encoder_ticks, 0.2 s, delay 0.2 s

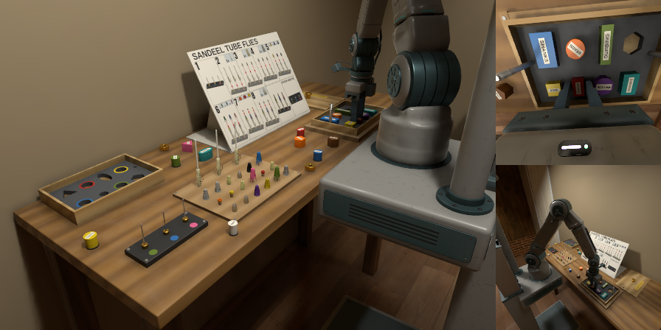R joints 51 31 -1 126 1 22 -52, 309 -314 35, 0 0 -100, -1 -100 0, 29. Torso joints 562. Base. Camera -131 835 480, 54 -71 -46, -80 -60 -3
2626,2403,2037,3483,2063,2304,1456,29,562,0,0,2048

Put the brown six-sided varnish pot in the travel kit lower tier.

2521,2310,1989,3526,2054,2385,1594,45,562,0,0,2048
